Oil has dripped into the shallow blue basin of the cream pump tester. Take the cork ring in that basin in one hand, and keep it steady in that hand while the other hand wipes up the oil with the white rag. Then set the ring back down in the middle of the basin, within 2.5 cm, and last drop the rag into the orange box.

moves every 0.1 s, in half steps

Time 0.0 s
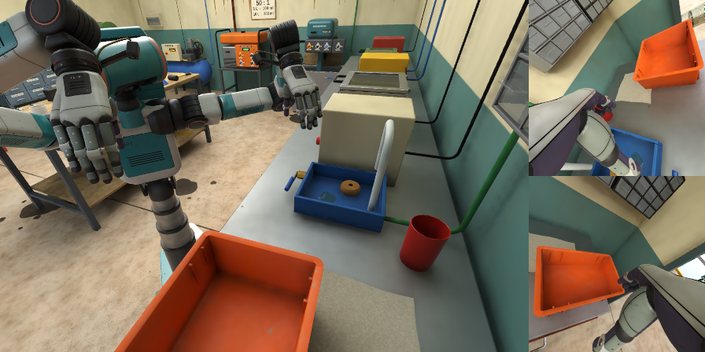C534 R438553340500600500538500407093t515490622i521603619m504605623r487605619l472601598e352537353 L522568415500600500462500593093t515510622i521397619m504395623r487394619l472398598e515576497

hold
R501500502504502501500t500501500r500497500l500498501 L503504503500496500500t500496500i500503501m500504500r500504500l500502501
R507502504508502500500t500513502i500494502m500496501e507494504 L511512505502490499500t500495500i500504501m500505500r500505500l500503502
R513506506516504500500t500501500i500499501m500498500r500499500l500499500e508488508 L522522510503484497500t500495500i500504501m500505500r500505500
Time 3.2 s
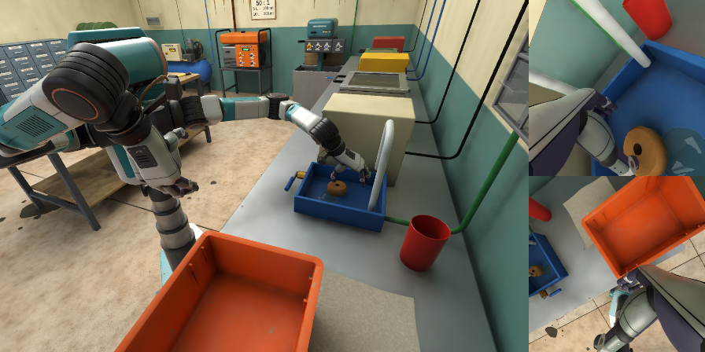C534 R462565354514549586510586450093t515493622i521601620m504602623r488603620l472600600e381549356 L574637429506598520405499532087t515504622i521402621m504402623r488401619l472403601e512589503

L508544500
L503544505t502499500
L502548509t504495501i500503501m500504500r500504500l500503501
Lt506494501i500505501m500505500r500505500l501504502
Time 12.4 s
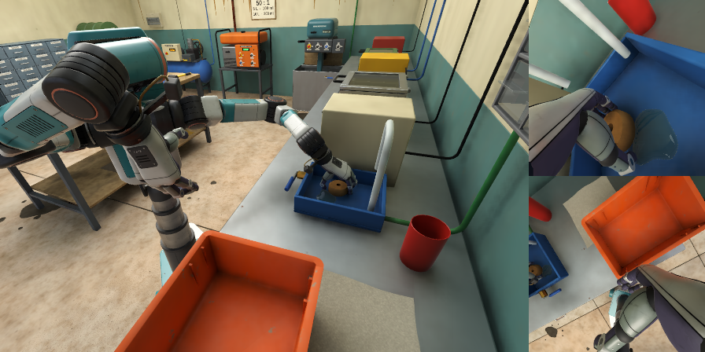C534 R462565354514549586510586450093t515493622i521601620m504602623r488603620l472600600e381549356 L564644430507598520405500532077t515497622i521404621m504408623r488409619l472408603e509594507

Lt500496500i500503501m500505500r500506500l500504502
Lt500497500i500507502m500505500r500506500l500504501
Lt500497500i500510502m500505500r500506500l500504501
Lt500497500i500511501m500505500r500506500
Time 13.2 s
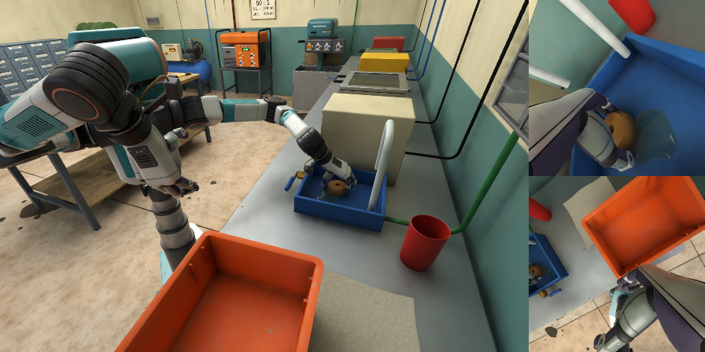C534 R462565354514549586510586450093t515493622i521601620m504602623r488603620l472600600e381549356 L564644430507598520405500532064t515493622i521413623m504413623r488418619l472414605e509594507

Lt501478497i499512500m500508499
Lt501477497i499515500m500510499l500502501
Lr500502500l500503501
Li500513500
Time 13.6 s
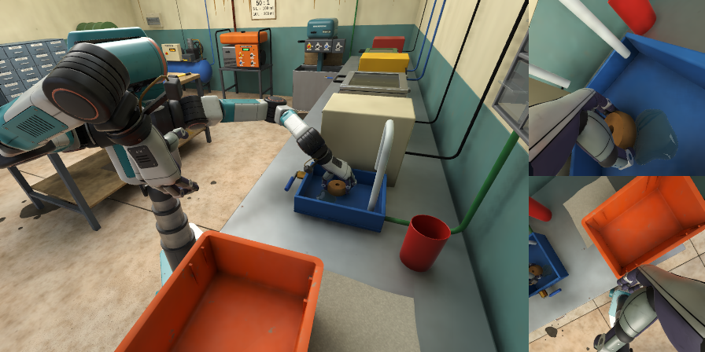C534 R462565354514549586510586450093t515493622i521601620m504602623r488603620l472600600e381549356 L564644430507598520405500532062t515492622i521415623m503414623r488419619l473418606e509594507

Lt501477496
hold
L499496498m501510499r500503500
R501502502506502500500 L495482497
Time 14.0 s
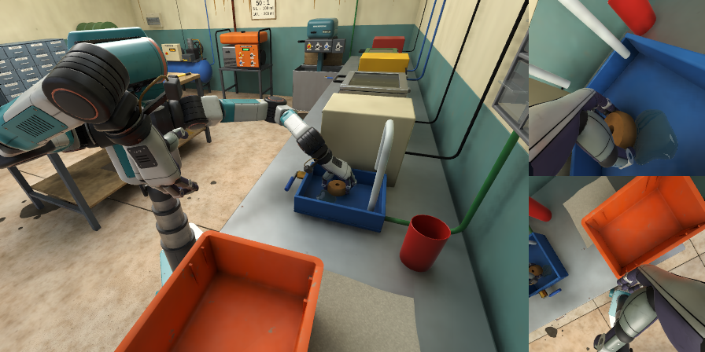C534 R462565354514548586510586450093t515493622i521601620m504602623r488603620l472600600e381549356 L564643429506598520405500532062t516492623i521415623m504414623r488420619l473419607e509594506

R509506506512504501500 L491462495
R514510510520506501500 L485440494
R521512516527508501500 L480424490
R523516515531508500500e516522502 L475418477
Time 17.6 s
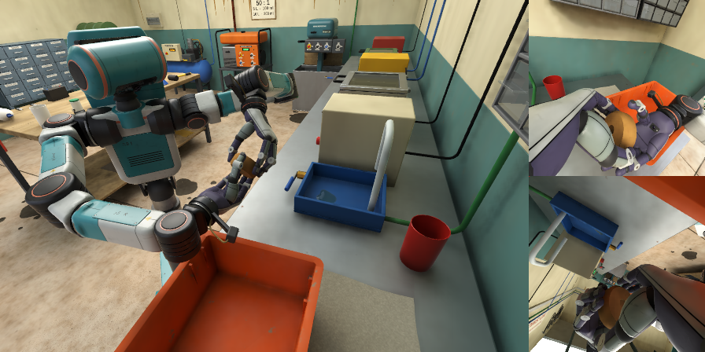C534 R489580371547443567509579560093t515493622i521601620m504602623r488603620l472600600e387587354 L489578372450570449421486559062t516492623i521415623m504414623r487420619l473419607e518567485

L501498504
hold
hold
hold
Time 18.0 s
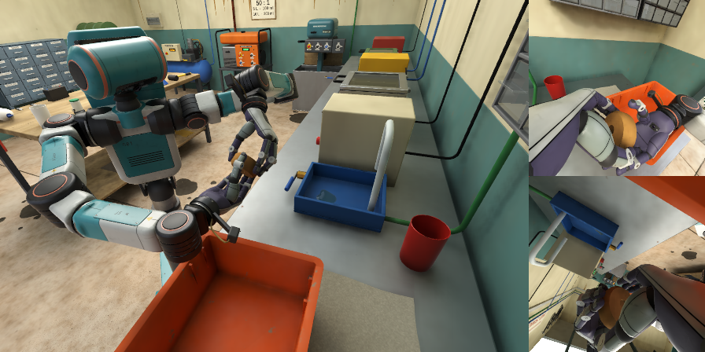C534 R490580371547443568509579560093t515493622i521601620m504602623r488603620l472600600e388587354 L489578372450570449420486559062t516492623i521415623m504414623r487420619l473419607e518567486

Rt500501500i500499500r500499500l500499500
Rt500505500i500496501m500496500r500496500l500497502 L498498499
Ri500497501r500496500l500498501
Rt500505500i500499500m500496500r500496500l501500500
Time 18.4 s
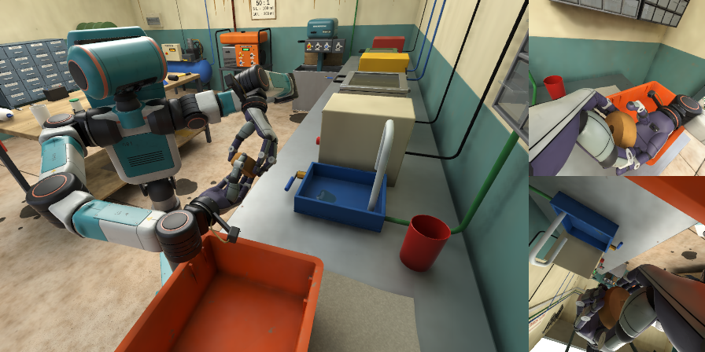C534 R490580371547443568509579560086t515498622i521598621m504598623r488599620l472597601e388587354 L489578372450570449420486559062t516492623i521415623m504414623r487420619l473419607e518567486

Rt500505500i500499500m500496500r500496500l500499501
Rt500505500i500498501m500496500r500496500l500497502
Rt500505500i500501500m500496500r500496500
Rt500504500i500498501m500496500r500496500l500496502
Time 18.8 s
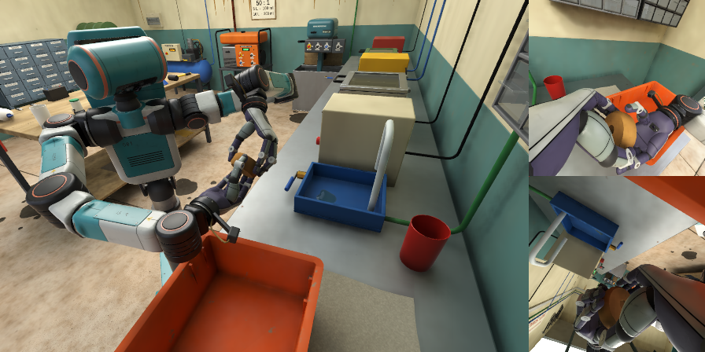C534 R490581371547443568509579560078t515503622i521598621m504594623r488594620l472595602e388587354 L489578372450570449420486559062t516492623i521415623m504414623r487420619l473419607e518567486

Rt500503500m500496500r500496500l500496502
Rt500503500i500496501m500496500r500496500l500496502
Ri500495501m500496500r500496500l501496502
Rt500502500m500496500r500496500l501496501
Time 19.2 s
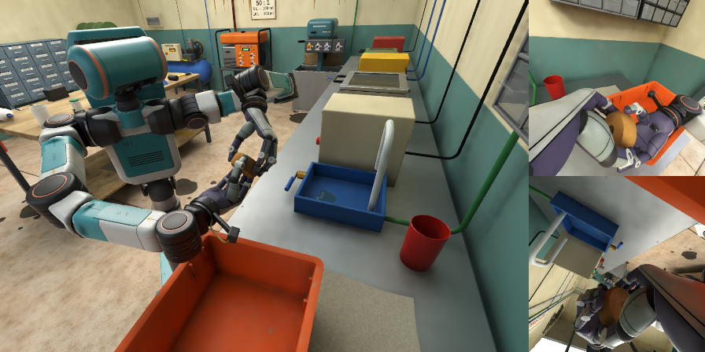C534 R490581371547443568509579560071t515506622i521594622m504590623r488590620l472590604e388587354 L489578372450570449420486559062t516492623i521415623m504414623r487420619l473419607e518567486

Rt500502500i500496501m500495500r500496500l500496501
Rt500502500i500496501m500495500r500496500l500497501
Rt500502500i500494501m500500499r500496500l500501500
Rt500499500i500494500r500496500l500501500
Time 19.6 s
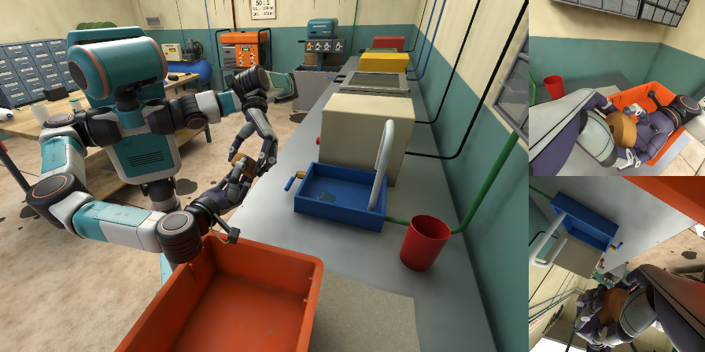C534 R490581371547443568509579560065t515507622i521588623m504587623r488584620l472587605e388587354 L489578372450570449420486559062t516492623i521415623m504414623r487420619l473419607e518567486

Rt500503500i500499500m500498500l500497501
Rt501513499i500496500m500495500
R499500498t501521498i499491501m500493500
Rt501522497i499488501m500492499
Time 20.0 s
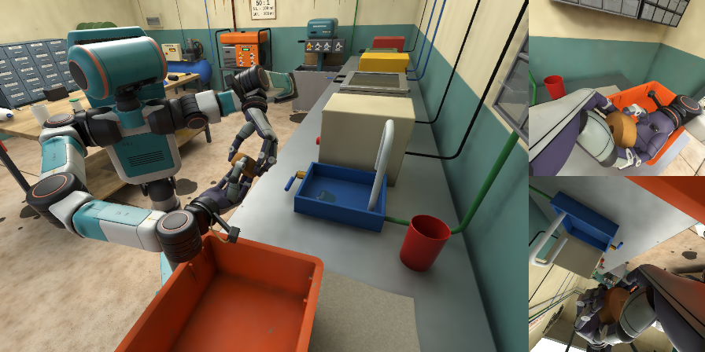C534 R490581371547443567509579560062t515510622i521587623m504587623r488583620l472584606e388587354 L489578372450570449420486559062t516492623i521415623m504414623r487420619l473419607e518567486

Rt501522497i499486501m500490499r500499500l500499500
R499498502r500498500l500498500
Rt501523496
R499498502i499488500 L501500504t498477496r501503500
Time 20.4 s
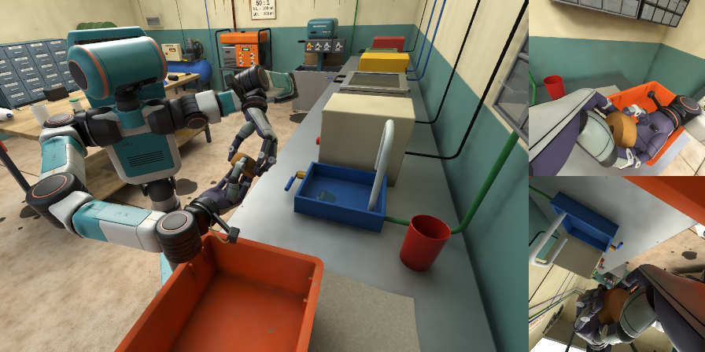C534 R490581371547443567509579560061t515509622i521585623m504585623r488582620l472582606e387587354 L489578372450570449420486559062t516492623i521415623m504414623r487420619l473419607e518567486

hold
R499498502 L499500502
Rr500497499 Lt498481497i499511500m500508499r501502500
Lt499493499i500504500m500503499r500501500
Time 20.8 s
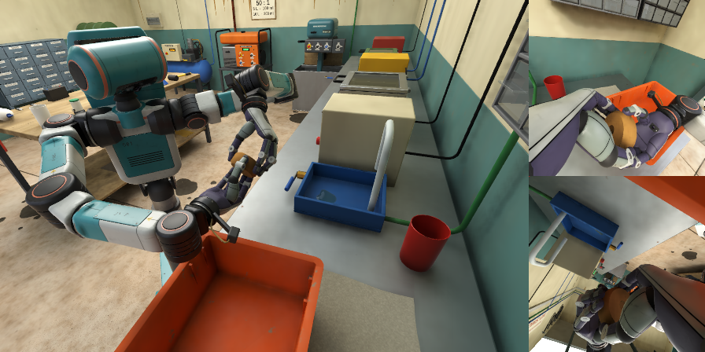C534 R490581371547443568509579560061t515509622i521585623m504585623r488581619l472582606e387587354 L489578372450570449420486559062t516492623i521415623m504414623r488420619l473419607e518567486

Lt500501500i500499500m500499500r499500500
Lr500499500l500499500
Lt499501500i500499500m500499500l500498500
Lt499501500m500499500r500498500
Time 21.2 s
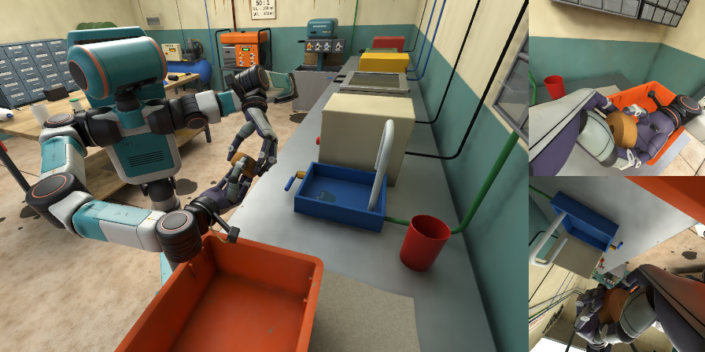C534 R490581371547443567509579560061t515509623i521585623m504585623r487581619l472582606e387587354 L489578372450570449420486559066t516494623i522413623m504412623r488419619l473418606e518567486

Lt499502500i500498500m500497500r500497500l500497499
Lt499507499i500494499m500494500r500492500l500493498
Lt499508499i500491498m500491500r500486500l500491497
Lt500509499i500490498m500490500l500488495
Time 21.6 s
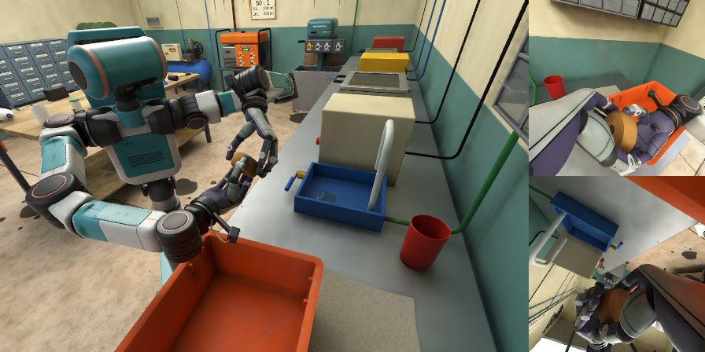C534 R490581371547443567509579560061t515509623i521585623m504585623r487581619l472582606e388587354 L489578372450570449420486559081t515501622i522406622m504405623r488408620l473410604e518567486

Lt500507500i500492498m500491500r500490500
Lt500504500m500496500r500494500l499493497
L500498500r500494500
Lr500497500
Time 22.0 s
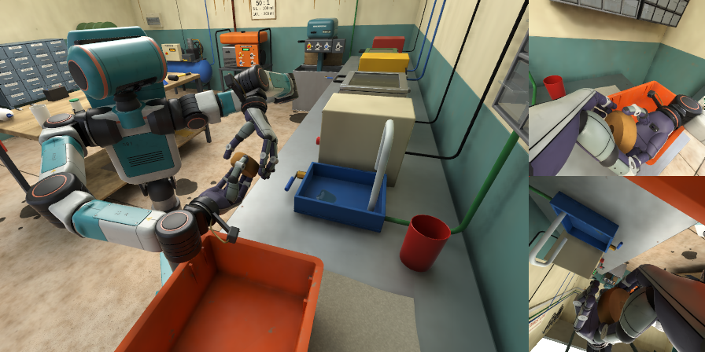C534 R490581371547443567509579560061t515509623i521585623m504585623r487581619l472582606e387587354 L489578372450570449420486559092t515506622i522400620m504399623r488399620l472402600e518567486

hold
hold
hold
Rt500524495r500498500
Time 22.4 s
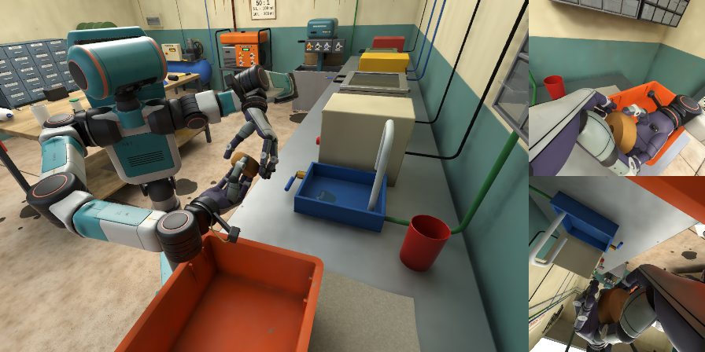C534 R490581371547443568509579560061t515509623i521585623m504585623r487581619l472582606e388587354 L489578372450570449420486559092t515506622i522400620m504399623r488398620l472401600e518567486

hold
L498500499
hold
L498500499
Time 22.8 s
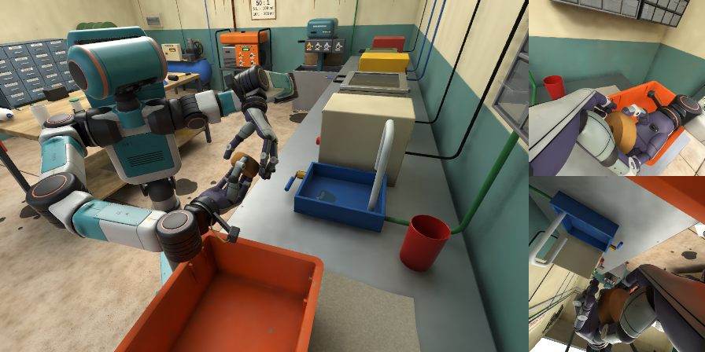C534 R490581371547443568509579560061t515509623i521585623m503585623r487581619l472582606e388587354 L489578372450570449420486559092t515506622i522400620m504399623r488398620l472401600e518567486

hold
hold
L509490511
L520478524
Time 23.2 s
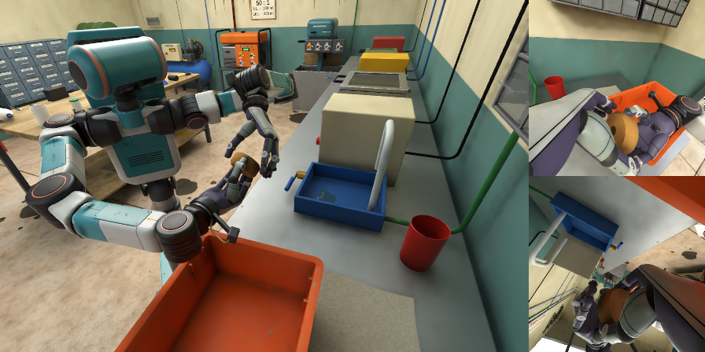C534 R490581371547443567509579560061t515509623i521585623m503585623r487581619l472582606e387587354 L490577373450570449420486559092t515506622i522400620m504399623r488398620l472401600e518567486

L533466538
R499498502t499524495m501491499 L543460547501502498500t500498500i500501501m500501500r500501500l500501501
L558464537503504495500t500495500i499504501m500505500r500505500l500504502
R499500498 L569478513509508490500
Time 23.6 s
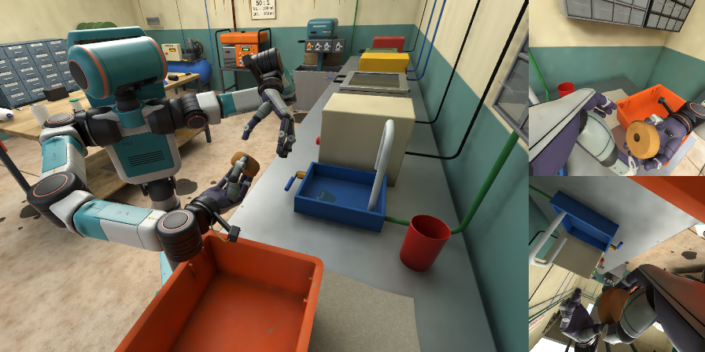C534 R490581371547443568509579560061t514510623i521585623m504585623r487581619l472582606e388587354 L502569381451573452421487560086t515503622i521402621m504402623r488402620l472404601e517573491

L565504474513512483500t500495500i500504501m500505500r500504500l501504502
L555528442515514477500t500495500m500505500r500504500l501503501e508454455
L551542427515516475500r500504500
L550548422515516475500t500497500i500501500
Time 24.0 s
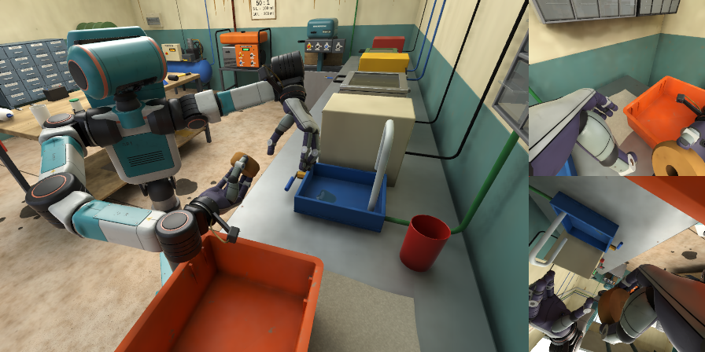C534 R490581371547443567509579560061t514510623i521585623m504585623r487581619l472582606e387587354 L515576369459585466427492568077t515498622i521405621m504407623r488406620l472407603e518564483

L550546424516514473500
L547548426516514473500i500502501l500499500
L546548423515514475500i500503501l499500500
R500498500 L546550421515514475500e492472409
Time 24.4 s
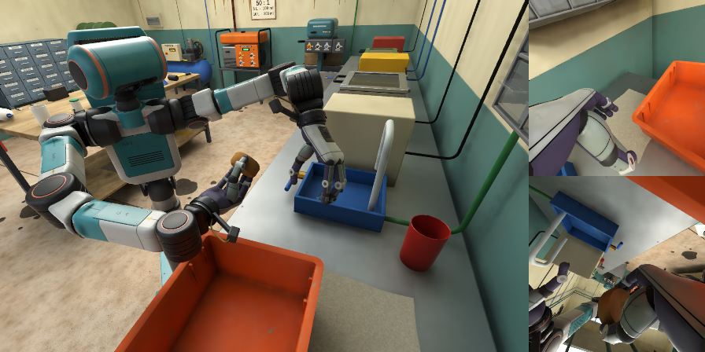C534 R490581371547443567509579560061t514510623i521585623m504585623r487581619l472582606e387587354 L526587353473594481435496575075t515497622i521407622m504407623r488407620l472407603e518554466

L545554425515514475500l500501500e490486408
L542560429513514476500l501502501e489498410
L538570436512512480500e485500417
L534578443511510482500e481502424
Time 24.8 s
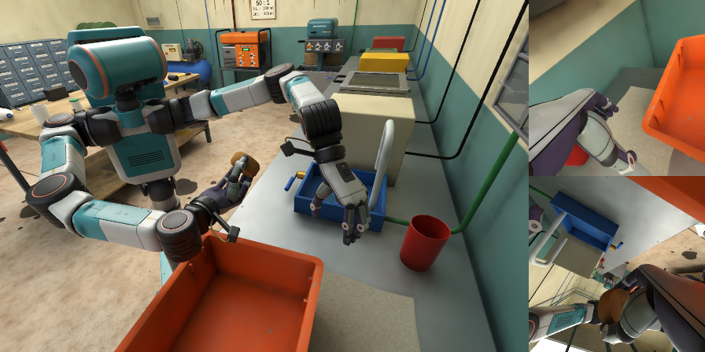C534 R490580371547443568509579560061t514510623i521585623m504585623r487581619l472582606e388587354 L536601339487599494442498582074t515497622i521408622m504407623r488407620l473409603e515552446

L528586452508508486500l500499500e485516434
L521592462505506489500e486520444
L513598476e491526456
L509600484e496534468
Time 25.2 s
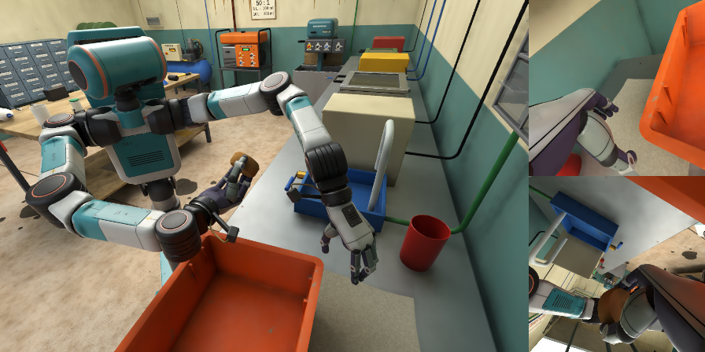C534 R490580371547443567509579560061t514510623i521585623m504585623r487581619l472582606e387587354 L540621331493600498445498584074t515497622i521408622m504407623r488407620l472408603e512556433

R500500500 L509602490499500498500
L508598492e494534469
L503584495500500500500e486518461
L499564496e479500461
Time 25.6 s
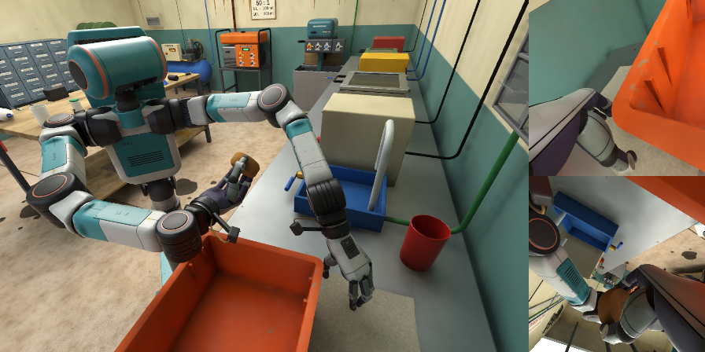C534 R490581371547443568509579560061t514510623i521585623m504585623r487581619l472582606e388587354 L542642330493600498445498584074t515497622i521408622m504407623r488407620l472408603e510563426

L501544498e481496470
L498528499e485496477
L500514500e493500488
L500502500e495496495
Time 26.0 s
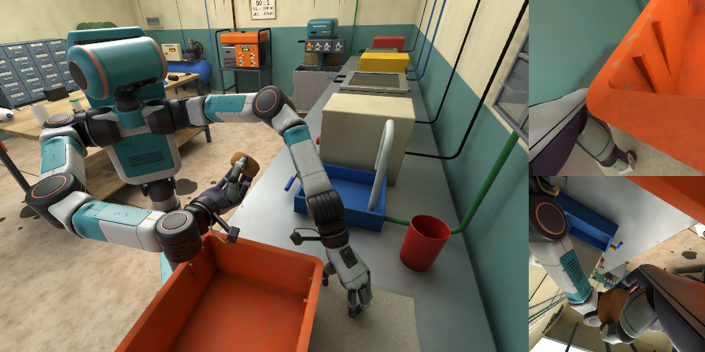C534 R490580371547443568509579560061t514510623i521585623m504585623r487581619l472582606e387587354 L542647329493600497445499584074t515497622i521408622m504407623r488407620l472408603e507563421

Le500500500
hold
R500498500
hold
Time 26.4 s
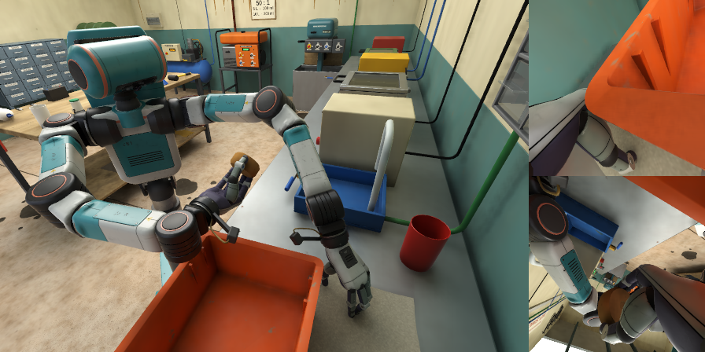C534 R490581371547443568509579560061t514510623i521585623m504585623r487581619l472582606e387587354 L542647330493600498445498584074t515497622i521408622m504407623r488407620l472408603e507563421

hold
L500500500
L500502500
hold
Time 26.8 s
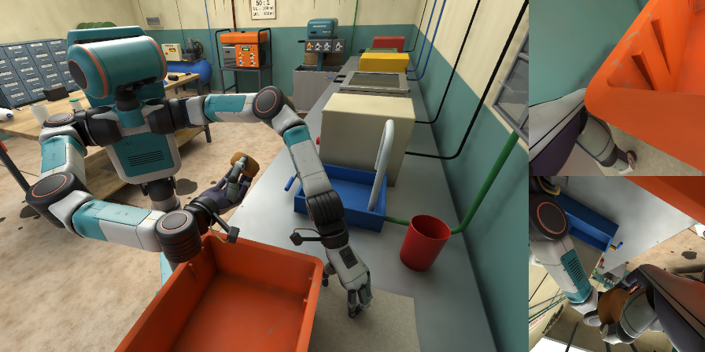C534 R490580371547443568509579560061t514510623i521585623m504585623r487581619l472582606e388586354 L542647329494600497445499584074t515497622i521408622m504408623r488407620l472408603e507563420

L498504501
hold
hold
hold
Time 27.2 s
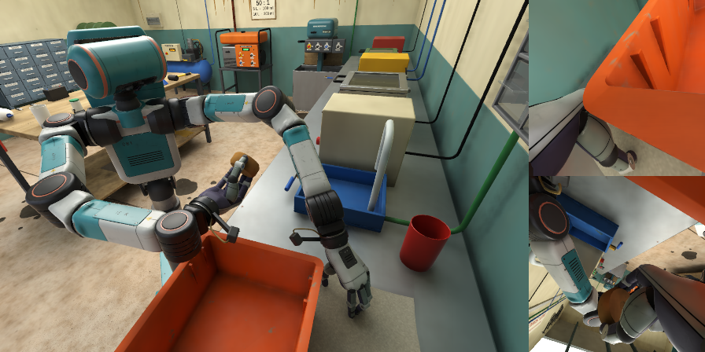C534 R490580371547443568509579560061t514510623i521585623m504585623r487581619l472582606e388586354 L542648329494600497445499584074t515497622i521408622m504408623r488407620l472408603e507563420

Lt500498500i500502500m500502500r500501500l500501501
Lt500495500i500505501m500505500r500504500l500504502
hold
L499504502t500496500i500506500m500505500r500504500l500504501
